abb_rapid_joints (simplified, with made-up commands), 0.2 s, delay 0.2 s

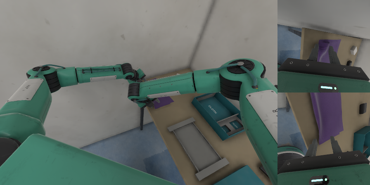R joints 91 -7 -117 86 -111 91 -121, 564 59 834, 42 -42 -80, 49 -64 59, 41. L joints 71 43 -89 91 57 -43 102, 730 180 833, 55 -31 -78, 49 -64 60, 32. Torso joints 616. Base. Head 17 48. Camera 132 25 1405, 64 20 -75, 29 -96 0
T_ROB_R: MoveAbsJ [90.9,-6.9,-117.3,86.2,-111.0,91.3,-120.7], v10, fine, tool0;
T_ROB_R: g_MoveTo 41.1;
T_ROB_L: MoveAbsJ [71.2,42.5,-89.1,90.8,56.9,-42.8,101.7], v10, fine, tool0;
T_ROB_L: g_MoveTo 31.7;
Set_torso [616.4];
Set_base [0.0,0.0,0.0];
Set_head [17.2,47.9];

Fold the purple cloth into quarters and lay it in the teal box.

T_ROB_R: MoveAbsJ [94.4,-4.3,-112.1,89.4,-106.3,92.2,-121.5], v200, fine, tool0;
T_ROB_R: g_MoveTo 44.5;
T_ROB_L: MoveAbsJ [75.6,45.5,-88.4,95.5,61.7,-51.0,98.8], v200, fine, tool0;
T_ROB_L: g_MoveTo 43.5;
Set_base [0.1,0.1,0.0];
